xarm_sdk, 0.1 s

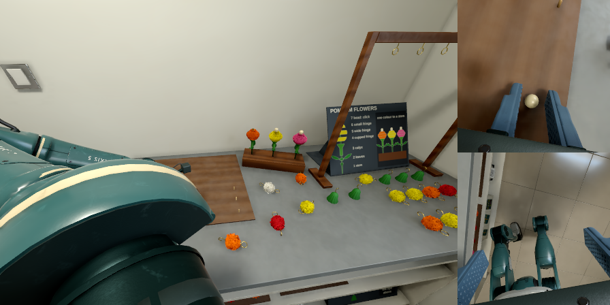R 388 -151 374, 0 0 -100, 0 -100 0, 110. L 211 452 36, 52 -26 -82, -45 -89 0, 28. Base. Head 55 32. Camera 81 73 498, 49 69 -54, 82 -58 0
right.set_servo_cartesian([388.2, -151.1, 374.3, 180.0, 0.0, 0.0])
right.set_gripper_position(850)
left.set_servo_cartesian([210.7, 451.6, 36.1, -179.9, -35.4, -27.1])
left.set_gripper_position(213)
base.move(0.0, 0.0, 0.0)
head.move(54.7, 32.4)

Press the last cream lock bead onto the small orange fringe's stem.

right.set_servo_cartesian([388.1, -151.2, 374.2, 180.0, 0.0, 0.0])
left.set_servo_cartesian([210.1, 451.9, 25.2, -179.8, -35.2, -27.1])
base.move(0.1, 0.1, 0.0)
